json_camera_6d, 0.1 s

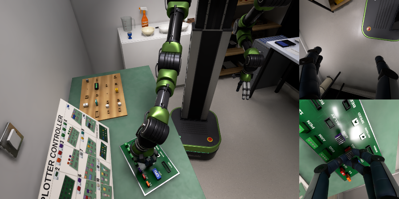R -6 268 731, 20 67 71, 98 -19 -10, 0, tips 0 -10 144, 12 14 146, -12 -8 139. L 601 -41 1111, -1 92 38, 15 -37 92, 126, tips 0 75 145, 12 -74 147, -12 -74 147. Base. Camera 1594, -4 -72 -69
{"right": {"position": [-0.006, 0.268, 0.731], "rotation": [-0.066, -0.718, 0.693, 0.977, -0.189, -0.103], "gripper": 0.000, "thumb": [0.000, -0.010, 0.144], "index": [0.012, 0.014, 0.146], "middle": [-0.012, -0.008, 0.139]}, "left": {"position": [0.601, -0.041, 1.111], "rotation": [-0.989, -0.064, 0.131, 0.145, -0.374, 0.916], "gripper": 0.126, "thumb": [0.000, 0.075, 0.145], "index": [0.012, -0.074, 0.147], "middle": [-0.012, -0.074, 0.147]}, "base": [0.000, 0.000, 0.000]}

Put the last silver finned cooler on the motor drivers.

{"right": {"position": [-0.005, 0.269, 0.732], "rotation": [-0.064, -0.731, 0.680, 0.984, -0.158, -0.077], "gripper": 0.000, "thumb": [0.000, 0.005, 0.137], "index": [0.012, -0.015, 0.131], "middle": [-0.012, -0.010, 0.138]}, "left": {"position": [0.602, -0.040, 1.111], "rotation": [-0.989, -0.064, 0.131, 0.146, -0.375, 0.916], "gripper": 0.126, "thumb": [0.000, 0.075, 0.145], "index": [0.012, -0.074, 0.147], "middle": [-0.012, -0.074, 0.147]}, "base": [0.000, 0.000, 0.000]}
